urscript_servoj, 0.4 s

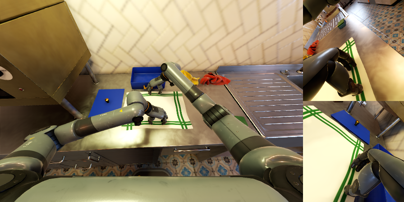R joints 50 19 -33 67 71 -77 -52, 638 -25 920, 0 0 -100, 6 100 0, 50, tips 17 14 124, 27 80 125, 6 80 125, -16 80 121. L joints 33 43 -58 127 55 -64 -7, 397 -33 924, 0 1 -100, -12 99 1, 49, tips 17 -14 124, 27 -80 125, 6 -80 125, -16 -81 121. Torso joints 717. Base. Head 0 52. Camera 126 0 1466, 62 0 -78, 0 -100 0
servoj([0.8712, 0.3390, -0.5718, 1.1753, 1.2461, -1.3466, -0.9161]) # right
rq_move(123) # right
set_thumb([0.017, 0.014, 0.124]) # right
set_index([0.027, 0.080, 0.125]) # right
set_middle([0.006, 0.080, 0.125]) # right
set_ring([-0.016, 0.080, 0.121]) # right
servoj([0.5780, 0.7424, -1.0057, 2.2158, 0.9646, -1.1099, -0.1194]) # left
rq_move(124) # left
set_thumb([0.017, -0.014, 0.124]) # left
set_index([0.027, -0.080, 0.125]) # left
set_middle([0.006, -0.080, 0.125]) # left
set_ring([-0.016, -0.081, 0.121]) # left
set_torso([0.717])
set_base([0.000, 0.000, 0.0000])
set_head([-0.0013, 0.8991])

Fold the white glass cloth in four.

servoj([0.8708, 0.3300, -0.5769, 1.1516, 1.2435, -1.3328, -0.9325]) # right
rq_move(122) # right
set_thumb([0.016, 0.014, 0.124]) # right
set_index([0.026, 0.079, 0.125]) # right
set_middle([0.006, 0.081, 0.125]) # right
servoj([0.5702, 0.7395, -1.0149, 2.2026, 0.9546, -1.0968, -0.1291]) # left
rq_move(123) # left
set_index([0.027, -0.080, 0.124]) # left
set_ring([-0.016, -0.080, 0.121]) # left
set_base([0.000, 0.000, 0.0004])
